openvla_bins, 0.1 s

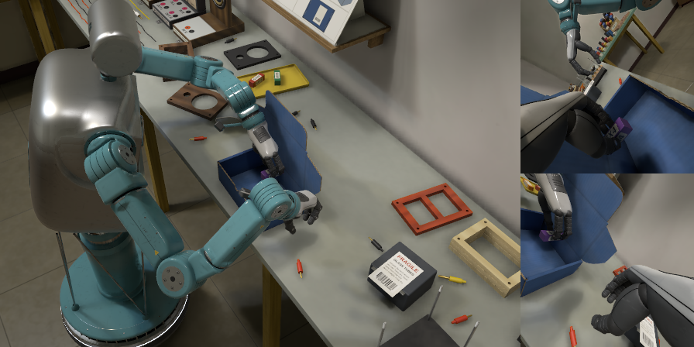R 97 122 1337, 5 67 74, 73 -52 43, 35, tips 16 22 124, 21 72 125, 4 71 125. L 33 -10 1536, 25 69 68, -49 -52 70, 18, tips 15 -28 125, 21 -60 126, 4 -61 126. Base. Camera 1969, -1 -70 -71

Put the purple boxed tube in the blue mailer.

128 128 128 128 128 128 92 128 128 128 128 128 128 128 128 128 128 138 138 128 128 128 7 128 128 128 128 128 128 128 128 128 128 128 128
